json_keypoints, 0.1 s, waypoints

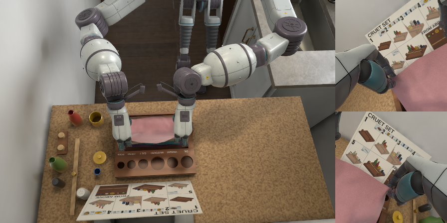R 884 -424 196, 9 1 -100, 99 4 9, 0, tips 19 57 151, 30 72 154, 6 73 153. L 874 -213 198, 9 0 -100, -100 -1 -9, 0, tips 21 -51 152, 30 -69 154, 6 -68 153. Base. Camera 1214 -303 1214, -40 4 -91, 3 100 3
{"right": {"points": [872.5, -425.3, 315.2, 873.6, -424.2, 194.8, 893.5, -423.4, 196.6], "thumb": [18.9, 56.6, 151.2], "index": [30.1, 71.8, 154.3], "middle": [5.6, 72.9, 152.8]}, "left": {"points": [863.1, -213.8, 317.9, 864.3, -213.4, 197.5, 884.3, -213.2, 199.4], "thumb": [21.3, -51.2, 152.3], "index": [30.3, -68.6, 154.2], "middle": [6.1, -68.2, 153.2]}, "base": [0.0, 0.0, 0.000]}

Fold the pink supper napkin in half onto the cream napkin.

{"right": {"points": [875.6, -426.5, 314.0, 877.3, -425.0, 193.6, 897.6, -424.0, 195.7], "thumb": [22.8, 64.5, 148.5], "index": [29.0, 63.6, 151.5], "middle": [5.6, 72.8, 152.8]}, "left": {"points": [867.0, -214.2, 316.6, 868.8, -213.9, 196.2, 888.7, -213.5, 198.1], "thumb": [21.5, -53.5, 151.2], "index": [29.8, -67.4, 153.6], "middle": [6.1, -68.2, 153.1]}, "base": [1.0, 0.0, 0.000]}
